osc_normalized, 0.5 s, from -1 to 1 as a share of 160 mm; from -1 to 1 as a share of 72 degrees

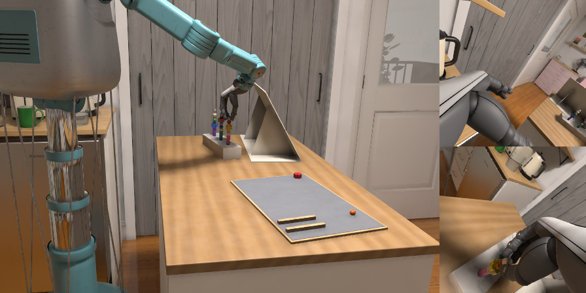R 332 -505 158, 1 0 -100, 50 87 0, 10, tips 15 34 124, 24 59 125, 6 59 125. L 326 252 299, -8 -92 -37, -99 4 12, 96, tips 15 12 123, 21 -106 124, 4 -106 125. Base. Camera -1132 -957 463, 91 31 -27, 32 -95 2

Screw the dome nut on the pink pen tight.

[-0.007, -0.001, -0.007, -0.007, 0.002, -0.349, 1.00, 0.020, 0.133, -0.049, -0.012, -0.059, -0.024, -0.006, -0.051, -0.030, 0.000, 0.000, 0.000, 0.000, 0.000, 0.000, -1.00, 0.000, 0.000, 0.000, 0.000, 0.000, 0.000, 0.000, 0.000, 0.000, 0.000, 0.000, 0.000]
